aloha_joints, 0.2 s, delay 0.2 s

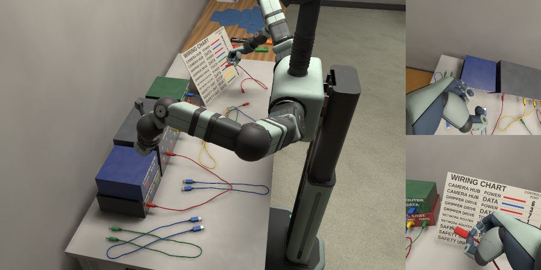R joints 148 35 -72 117 -65 0 -10, 350 -480 1003, 28 51 -82, 81 -58 -8, 0, tips 14 30 91, 16 44 92, 6 37 52, -8 36 47. L joints 154 61 36 91 61 -44 3, 479 314 1152, -11 -84 -53, -64 -35 69, 16, tips 14 -20 90, 14 -59 91, 5 -37 62, -8 -34 55. Torso joints 763. Base. Camera 138 1079 1867, 17 -74 -65, -98 -22 -1
[2.685, 1.057, 0.622, 1.591, 1.066, -0.776, 0.059, 0.20, 0.014, -0.020, 0.090, 0.014, -0.059, 0.091, 0.005, -0.037, 0.062, -0.008, -0.034, 0.055, 2.577, 0.604, -1.250, 2.048, -1.128, -0.007, -0.168, 0.00, 0.014, 0.030, 0.091, 0.016, 0.044, 0.092, 0.006, 0.037, 0.052, -0.008, 0.036, 0.047, 0.763, 0.000, 0.000, 0.000]

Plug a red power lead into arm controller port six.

[2.688, 1.057, 0.622, 1.591, 1.068, -0.778, 0.058, 0.20, 0.014, -0.020, 0.090, 0.014, -0.059, 0.091, 0.005, -0.037, 0.062, -0.009, -0.034, 0.055, 2.532, 0.273, -1.011, 2.208, -0.910, 0.244, 0.267, 0.00, 0.016, 0.041, 0.085, 0.018, 0.034, 0.085, 0.006, 0.037, 0.052, -0.008, 0.036, 0.046, 0.762, 0.000, 0.000, 0.000]
